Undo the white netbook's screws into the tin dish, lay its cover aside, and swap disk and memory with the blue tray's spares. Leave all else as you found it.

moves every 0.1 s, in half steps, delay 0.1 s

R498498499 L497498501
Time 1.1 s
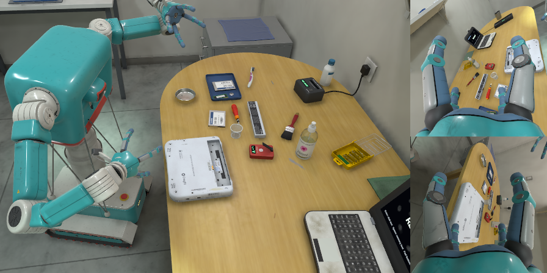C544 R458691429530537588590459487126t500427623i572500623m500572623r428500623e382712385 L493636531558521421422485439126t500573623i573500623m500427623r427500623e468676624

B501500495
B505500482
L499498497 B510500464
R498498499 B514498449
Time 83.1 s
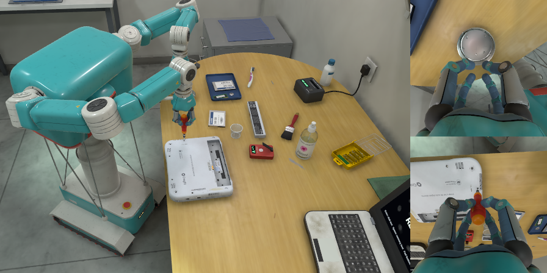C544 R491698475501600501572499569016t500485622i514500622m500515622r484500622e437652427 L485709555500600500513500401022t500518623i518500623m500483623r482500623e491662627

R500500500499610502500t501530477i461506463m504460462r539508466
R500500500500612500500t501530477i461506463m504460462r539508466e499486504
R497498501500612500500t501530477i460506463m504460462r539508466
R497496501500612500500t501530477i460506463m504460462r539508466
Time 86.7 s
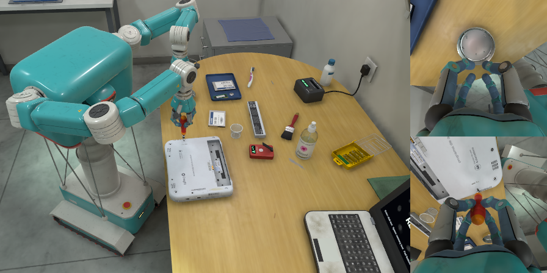C544 R491700475499600501438498578016t500485621i514500622m500515622r484500622e438657427 L485709555500600500513500401022t500518623i518500623m500482623r482500623e491662627

R500502500501384498500t501529478i461507465m505461464r538509467
R500502500501384498500t501529478i461507466m505461465r538509467
R500502500499384497500t501529478i461507465m505461465r538509467e502508501
R500502500499386497500t501529478i461507465m505461464r538509467
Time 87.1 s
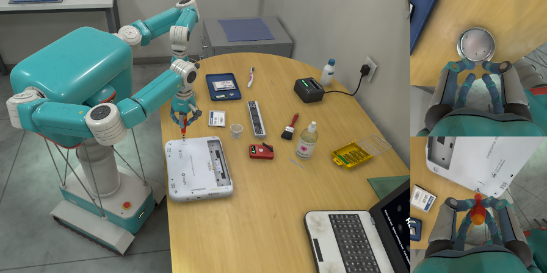C544 R491700475499600500400499507016t500485621i514500622m500515622r484500622e439659427 L485709555500600500513500401022t500518623i518500623m500482623r482500623e491662627

R500502500501392498500t501529478i461507464m505461464r538509467
R500498500500432500500t501529478i461507464m505461464r538509467
R500496500500474500500t501529478i461507465m505461464r538509467
R500492500501494498500t501529478i461507464m505460463r538509467
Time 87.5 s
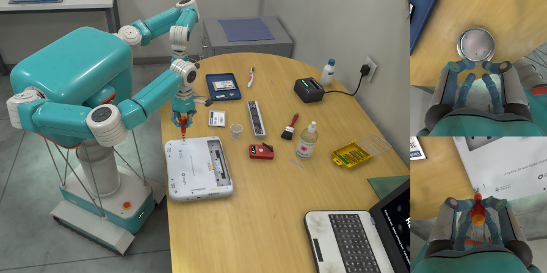C544 R491700475499600499419498442016t500485621i514500622m500515622r484500622e439660427 L485709555500600500513500401022t500518623i518500623m500483623r482500623e491662627

R498490499t501525483i465508472m506465472r533510475
R498486499t501524485i468508476m506467476r530510479
R499486502t501522486i469508477m506467475r528510481
R499484502t501522486i469508477m506464471r529510481e500488504
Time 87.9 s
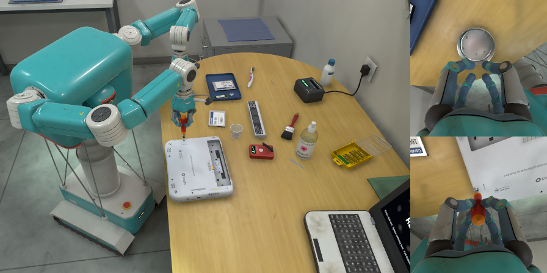C544 R491699475499600500420499440017t500484622i514500622m500515622r484500622e439659427 L485709555500600500513500401022t500518623i518500623m500483623r482500623e491662627

R497484501t501523486i469508477m506464470r529510481e500484504
Rt501523485i469508476m506464470r529510480
Rt501523485i469508477m506464470r529510480
Rt501523485i469508477m506464470r529510480
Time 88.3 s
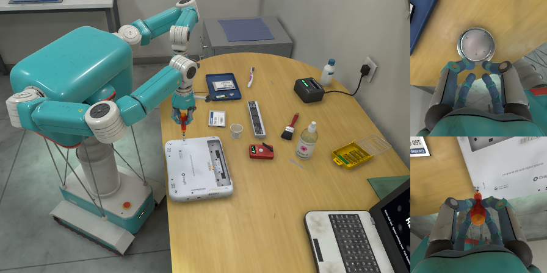C544 R491696475499600500420499440017t500484622i514500622m500514622r483500622e438657428 L485709555500600500513500401022t500518623i518500623m500483623r482500623e491662627

Rt501523485i469508477m506464470r529510480
R497496501500508500500t501523485i469508477m506464470r529510480
R497500501500546500500t501523485i469508477m506464470r529510480
R499502502499586502500t501523485i469508477m506464470r529510480
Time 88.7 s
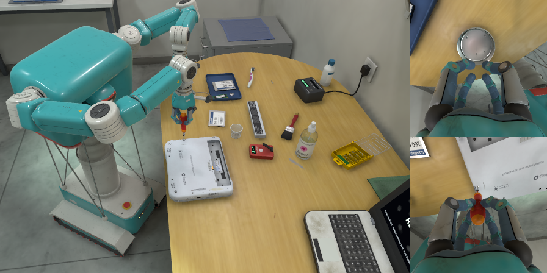C544 R491697475499600500417499445017t500484622i514500622m500514622r483500622e438657427 L485709555500600500513500401022t500518623i518500623m500482623r482500623e491662627

R499502502499608502500t501523485i469508477m506464470r529510480
R497500501497612501500t501524484i467507475m505463468r531509478e498492499
R497498501498612499500t501527481i464507470m505461463r534509473
R497498503500612500500t501529478i461506465m504459458r537508469
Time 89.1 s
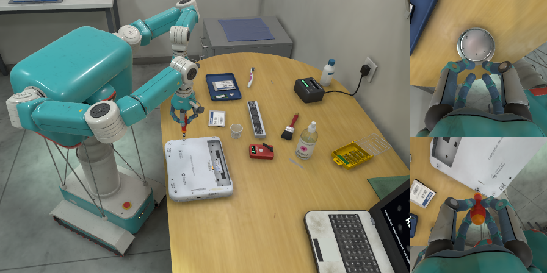C544 R491698475499600500402499519017t500484622i514500622m500514622r484500622e438657428 L485709555500600500513500401022t500518623i518500623m500482623r482500623e491662627

R499500504499612502500t501530476i460506462m504458456r539508466e500496500
R499500502499612502500t501530476i460506463m504460461r539508467
R499500502500612500500t501530477i460506463m505461465r539508467e498492499
R497500501500612500500t501530477i461506463m505461464r539508467
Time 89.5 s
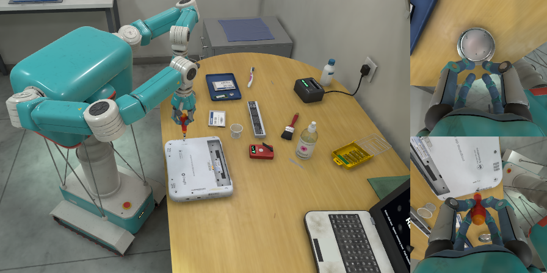C544 R491698475499600500448499585016t500485621i514500622m500515622r484500622e438655427 L485709555500600500513500401022t500518623i518500623m500482623r482500623e491662627

R497500501499612502500t501530477i461506464m505460462r539508467e496490499
R499500502501612503500t501530477i460506463m505460461r539508467
R500500500499614502500t501530477i460506463m505460463r538508467
R500500500499612502500t501530477i460506463m505461463r538508467e496486500
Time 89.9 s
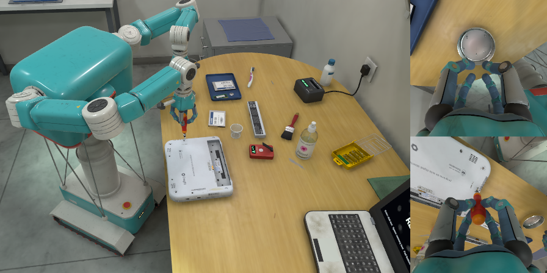C544 R491698475500600501528499596016t500485621i514500622m500515622r484500622e437653427 L485709555500600500513500401022t500518623i518500623m500483623r482500623e491662627

R500502500500612500500t501530477i461506464m505460463r538508467
R500498500500612500500t501530477i461506463m505460462r538508467
R497498501499612502500t501530477i460506463m505460462r538508467
R497498501499612502500t501530477i460506463m505460463r538508467e497486503
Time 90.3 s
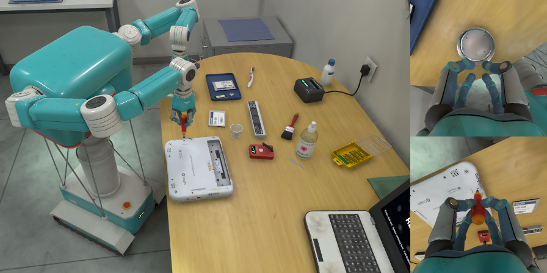C544 R491699475501600501590499544016t500485621i514500622m500515622r484500622e437651427 L485709555500600500513500401022t500518623i518500623m500483623r482500623e491662627

R499498502500612500500t501530477i461506463m505460463r538508467
R500498500500612500500t501530477i461506464m505460463r538508467
R498498499500612500500t501530477i461506463m505460462r538508467e495482502
R498498499499612502500t501530477i460506463m505460462r538508467
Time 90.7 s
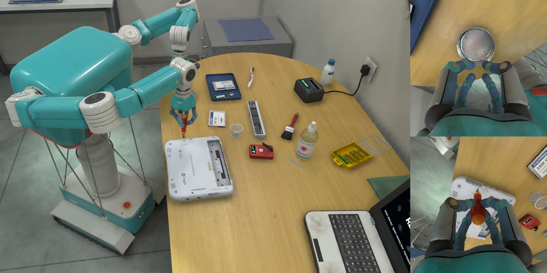C544 R492699475501600500593499464016t500485621i514500622m500515622r484500622e436649428 L485709555500600500513500401022t500518623i518500623m500482623r482500623e491662627

R497496501499612502500t501530477i460506463m505460463r538508467
R497500501500612500500t501530477i461506463m505460463r538508467
R498500499498612499500t501530477i461506463m505460462r538508466e495480507
R498498499499612502500t501529477i461506463m505460462r538508466
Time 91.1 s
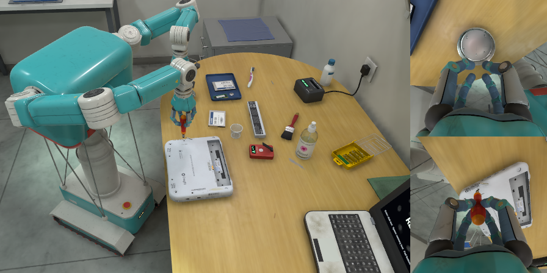C544 R491699475501600499536499407016t500485621i514500622m500515622r484500622e436645429 L485709555500600500513500401022t500518623i518500623m500482623r482500623e491662627

R497498501499612502500t501529477i461506463m505460462r538508466
R497502501500606500500t501529477i461506464m505460463r538508467
R497504501500566500500i461506464m505460463r538508467e498488506
R497504501500518500500t501529477i461506463m505460462r538508467
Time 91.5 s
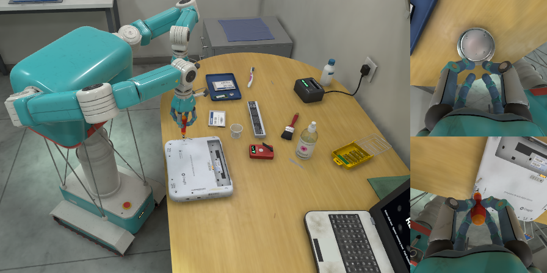C544 R491700475500600499461499408016t500485621i514500622m500515622r484500622e435642430 L485709555500600500513500401022t500518623i518500623m500482623r482500623e491662627

R499502502498458499500t501528480i462507467m505462466r536509471
R500500500501412498500t501523485i468508476m506467475r530510479
R500496500501392498500t501522486i469508477m506468476r529510481
R498496499501388498500t501525483i466507472m505462466r532509476e504518491
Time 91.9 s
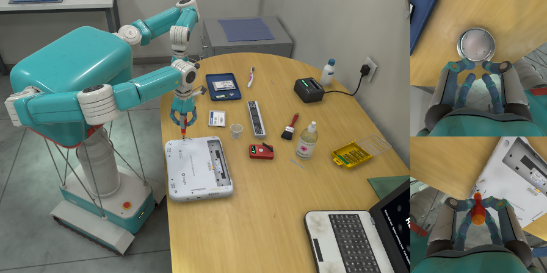C544 R491701475500600499498499400017t500484622i514500622m500515622r484500622e435643430 L485709555500600500513500401022t500518623i518500623m500483623r482500623e491662627

R499496502500388500500t501528479i463507467m504459460r536508471
R499496502500388500500t501530476i460506462m504458455r539508466
R499498502501388498500t501530477i460506463m504459460r539508467e502514494
R497498501501388498500t501530477i460506463m505461464r539508467
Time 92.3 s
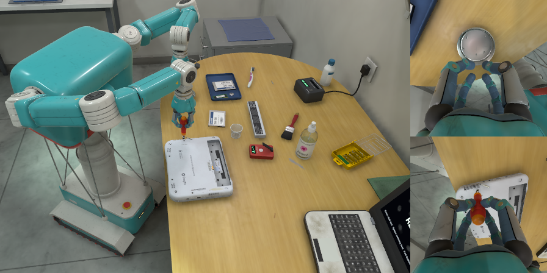C544 R492701475501600499572499431016t500484622i514500622m500514622r484500622e436647428 L485709555500600500513500401022t500518623i518500623m500482623r482500623e491662627

R498496499501388498500t501530477i460506463m505461464r538508467
R499496502500386500500t501530477i460506463m505460462r538508467e501514496
R499496502500388500500t501530477i460506463m504460461r539508467
R499496502501388498500t501530477i460506463m505460462r539508467
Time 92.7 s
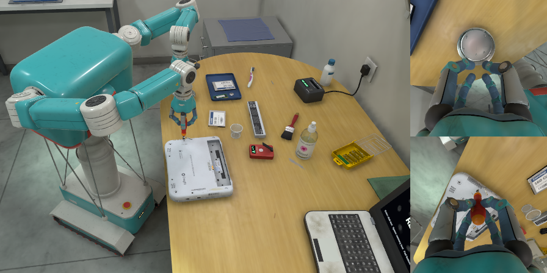C544 R492701475501600500600499507016t500484622i514500622m500515622r484500622e436650427 L485709555500600500513500401022t500518623i518500623m500483623r482500623e491662627

R497498501501388498500t501530477i460506463m505460462r539508467e503514497
R497498501501386498500t501530477i460506463m505460462r538508467
R497496501500388500500t501530477i460506463m505460462r538508467
R497498501498388499500t501530477i460506463m505460462r539508467e500508500
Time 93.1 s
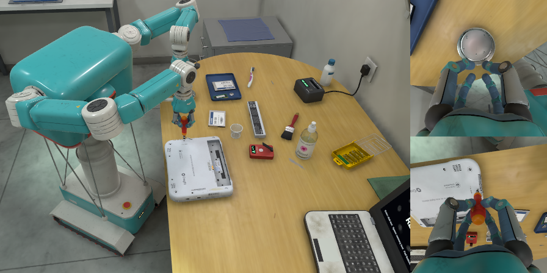C544 R491701475500600501562499579016t500484622i514500622m500515622r484500622e437653426 L485709555500600500513500401022t500518623i518500623m500483623r482500623e491662627

R497498501501388498500t501530477i460506463m505460462r539508467
R498496499501386498500t501530477i460506463m505460462r539508467
R498496499501388498500t501530477i461506463m505460462r538508467e502508501
R498496499501390498500t501530477i461506463m505460462r538508467
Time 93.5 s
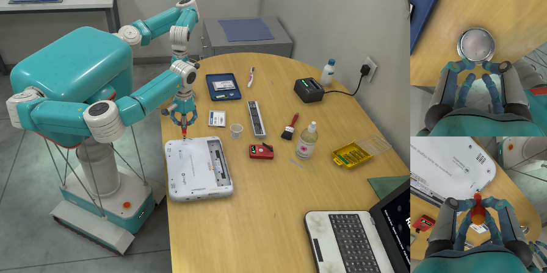C544 R491701475499600501484499599016t500484622i514500622m500515622r484500622e438656427 L485709555500600500513500401022t500518623i518500623m500483623r482500623e491662627

R497496501501390498500t501530477i460506463m505460462r538508467
R498498499500386500500t501530477i460506463m505460462r538508467
R498498499499388497500t501530477i460506463m505460462r539508467e502506501
R497496501501388498500t501530477i460506463m505460462r539508467
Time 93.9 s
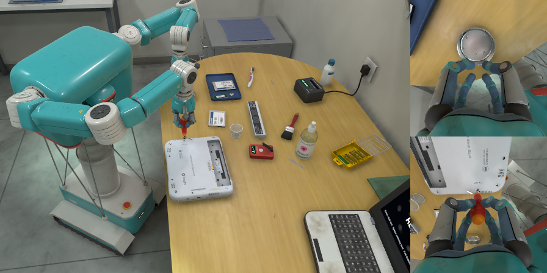C544 R491701475499600501416498555016t500484622i514500622m500515622r484500622e438658427 L485709555500600500513500401022t500518623i518500623m500483623r482500623e491662627

R498496499501388498500t501530477i461506463m505460462r539508467
R498498499501388498500t501530477i461506463m505460462r538508467e502502501
R500498500499388497500t501530477i460506463m505460462r538508467
R500494500499396497500t501530477i460506463m505460462r538508467
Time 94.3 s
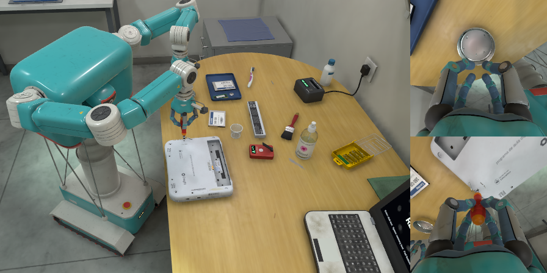C544 R491701475499600500403499475016t500484622i514500622m500515622r484500622e438659427 L485709555500600500513500401022t500518623i518500623m500483623r482500623e491662627

R497494501500434500500t501530477i460506463m505460462r538508467
R498490499t501530477i461506463m505460462r539508467
R498490499500496500500t501528479i462507467m505462466r536509470
R499490502t501523485i468508476m506467475r530510479
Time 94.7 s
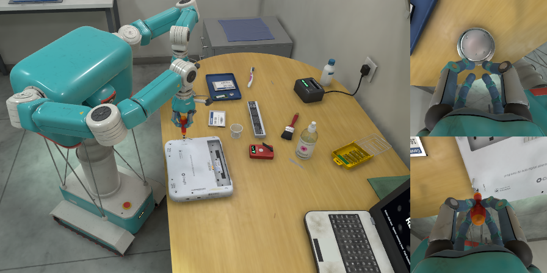C544 R491700475499600499420499440016t500484622i514500622m500515622r484500622e439659427 L485709555500600500513500401022t500518623i518500623m500483623r482500623e491662627

R499488502i469508477m506467475r529510480
R497486501i469508477m506464470r529510480
R498484499i469508477m506464470r529510480
R498484499t501523485i469508477m506464470r529510480
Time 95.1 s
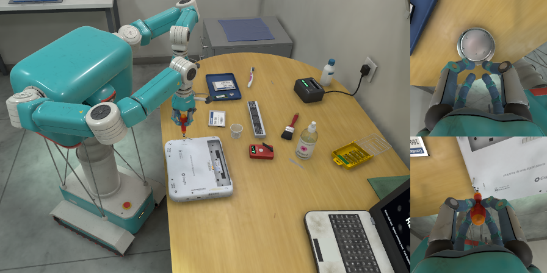C544 R491698475499600499420499440017t500484622i514500622m500515622r484500622e439658427 L485709555500600500513500401022t500518623i518500623m500482623r482500623e491662627

Rt501523485i469508477m506464470r529510480
R497494501t501523485i469508477m506464470r529510480
Rt501523485i469508477m506464470r529510480
Rt501523485i469508477m506464470r529510480
R499498502500506500500t501523485i469508477m506464470r529510480
